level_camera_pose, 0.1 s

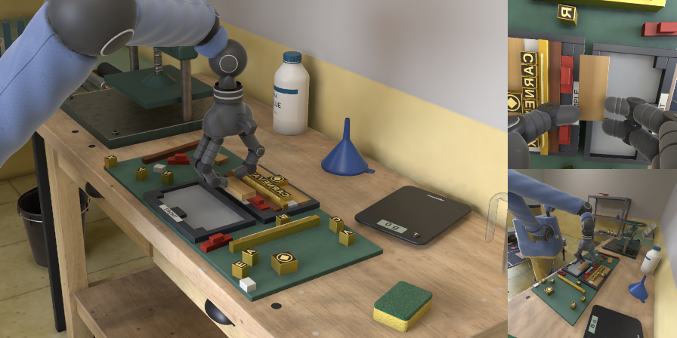R -46 670 1407, 0 100 -1, -82 0 -57, 28, tips 0 -27 159, 15 23 161, -15 23 161. Base. Camera 1626, 0 42 91, 100 -1 0
R488667602500600499418500443028t500500500i500500500m500500500 B500500500

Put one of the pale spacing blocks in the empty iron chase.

R477670613499600500417499445013t500513493i500489495m500489495
